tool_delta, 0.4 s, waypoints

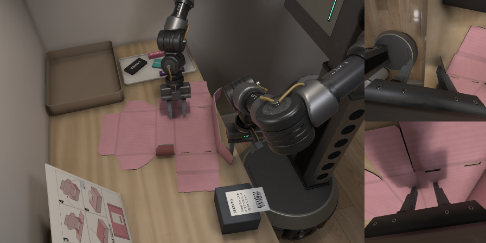R -48 952 860, 4 94 -34, 99 0 11, 41. L 174 917 658, 1 100 0, -100 1 -7, 60. Camera 1770, -2 76 65, 100 3 0

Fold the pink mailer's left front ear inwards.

R504501507500501500501 L503551500500500500506
